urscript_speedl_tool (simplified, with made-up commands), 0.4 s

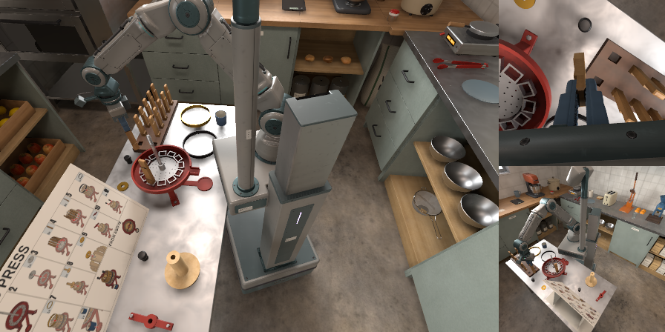R -448 650 675, 0 100 0, -53 0 85, 8. Base. Camera 840, 1 80 61, 100 -1 0

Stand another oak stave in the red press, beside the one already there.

speedl(in_tool([0.020, -0.118, -0.069, -0.02, -0.01, 1.54]), a=5)
rq_move(255)
set_base([0.000, 0.000, 0.000])
